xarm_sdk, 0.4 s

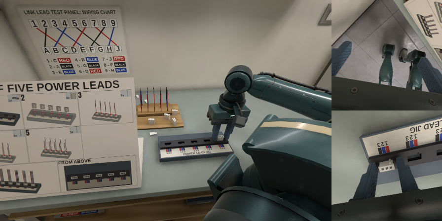R 223 -439 50, 0 0 -100, 60 80 0, 32. L 460 233 269, 0 0 -100, 0 -100 0, 110. Base. Head -43 35. Camera 94 -60 406, 60 -55 -58, -68 -73 0
right.set_servo_cartesian([223.0, -438.6, 49.9, 179.8, -0.1, 143.2])
right.set_gripper_position(249)
left.set_servo_cartesian([460.4, 232.7, 269.1, 180.0, 0.0, 0.1])
left.set_gripper_position(850)
base.move(0.0, 0.0, 0.0)
head.move(-42.7, 35.1)

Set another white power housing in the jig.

right.set_servo_cartesian([222.9, -438.5, 58.6, 179.8, -0.2, 143.1])
right.set_gripper_position(238)
left.set_servo_cartesian([460.4, 232.8, 269.2, 180.0, 0.0, 0.1])
